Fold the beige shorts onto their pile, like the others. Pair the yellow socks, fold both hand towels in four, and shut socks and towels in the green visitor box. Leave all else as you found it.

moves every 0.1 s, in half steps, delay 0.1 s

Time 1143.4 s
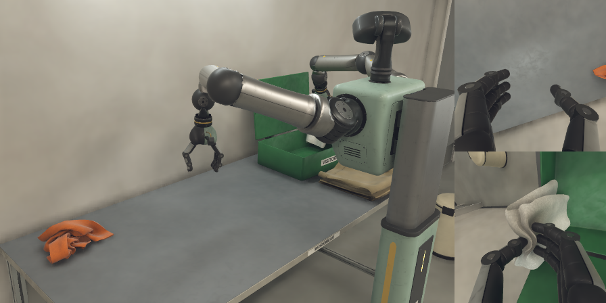C519 R630645821526588540432546443011t500488644i523511645m500517646r477511645e653567734 L481640610500600499403499475069t500544645i523458646m500458647r477458647e499556540

hold
hold
R501498496
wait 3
R501502496
R501506496
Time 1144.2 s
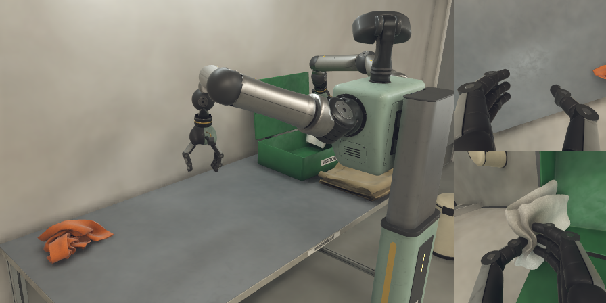C519 R630645821526588540432546443011t500488644i523511645m500517646r477511645e653567734 L481640610500600499403499475069t500544645i523458646m500458647r477458647e499556541

R501512496
R501518493500502500500
R500522492
R500522492499500501500
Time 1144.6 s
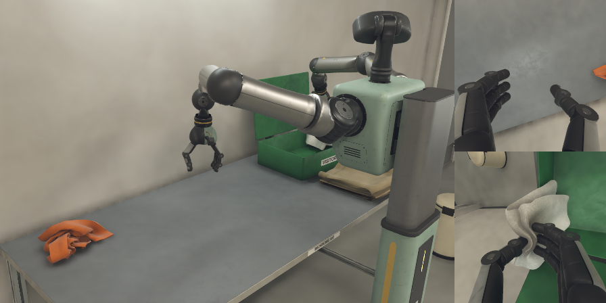C519 R630649820526588540431546444011t500488644i523511645m500517646r477511645e653569734 L481640610500600499403499475069t500544645i523458646m500458647r477458647e499556541

R500520492
R498518493
R495512490499500501500
R491508486
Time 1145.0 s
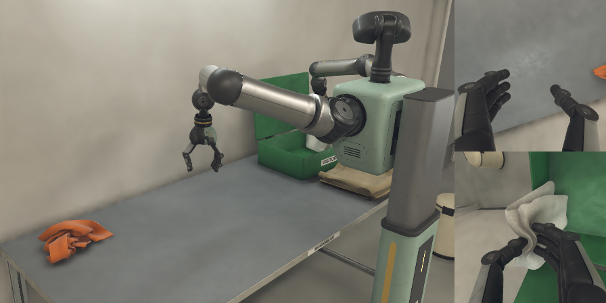C519 R629654819525589539431545443011t500488644i523511645m500517646r477511645e654571734 L481640610500600499403499475069t500544645i523458646m500458647r477458647e499556541

R488508483497500500500
R485506481
R480506478497500500500
R477506475496500502500
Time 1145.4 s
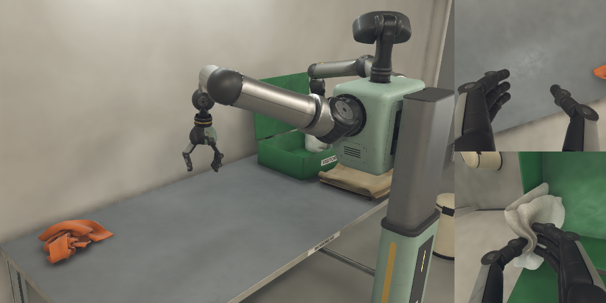C519 R626656816525589537431543442011t500488644i523511645m500517646r477511645e653571734 L481640610500600499403499475069t500544645i523458646m500458647r477458647e499556541

R477506475
R478504474497502500500
R479506475497502500500
R480508478496500502500
